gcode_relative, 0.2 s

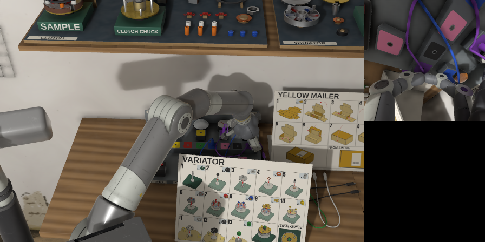R 428 -694 922, 14 -34 -93, 99 -1 16, 0, tips 0 -10 159, 30 125 157, 0 8 162, -30 125 157. Base. Camera -694 62 2160, 71 -29 -64, -40 -92 -2

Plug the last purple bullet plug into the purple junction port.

G91 G1 X0.2 Y-0.1 Z11.4
M100 (middle) 0.0 -1.8 -1.4
M100 (ring) 0.0 -0.6 1.0
